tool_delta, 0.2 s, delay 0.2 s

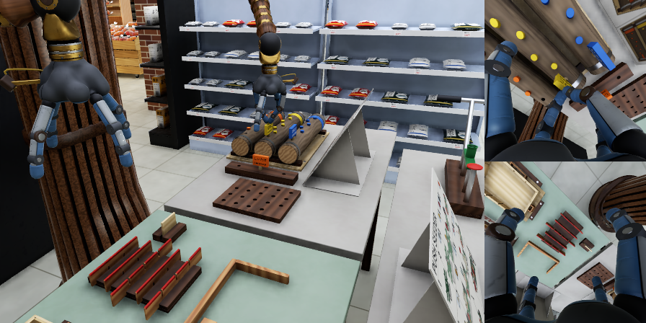R -325 283 706, 0 100 0, 48 0 87, 195, tips 0 -110 179, 109 0 179, 0 109 179, -109 0 179. L 94 451 1399, 0 100 0, 90 0 -43, 0, tips 0 6 178, 120 0 174, 1 -8 179, -122 0 174. Base. Camera 621, -1 41 91, 100 2 0

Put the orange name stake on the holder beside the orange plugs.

R501500499 L475505476499500482528t500519501i522500486m500484500r477500485 B500500500
